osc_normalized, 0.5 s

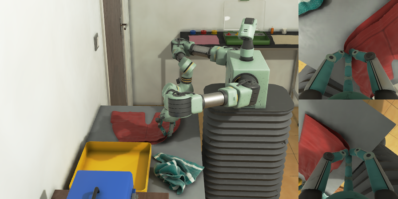R 333 -126 867, 9 0 -100, -99 4 -9, 2, tips 0 -6 146, 8 6 146, -9 7 146. L 410 150 848, 9 0 -100, 99 -13 8, 0, tips 0 10 147, 3 -4 147, -7 -4 146. Base. Camera 342 1838 1891, 8 -89 -45, -100 -8 -2

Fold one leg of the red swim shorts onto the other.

[0.021, -0.003, 0.055, 0.000, 0.000, 0.000, 0.50, 0.000, 0.000, 0.000, 0.000, 0.000, 0.000, 0.000, 0.000, 0.000, 0.012, 0.002, 0.033, 0.000, 0.000, 0.000, 0.44, 0.000, 0.000, 0.000, 0.000, 0.000, 0.000, 0.000, 0.000, 0.000, 0.000, 0.000, 0.000]
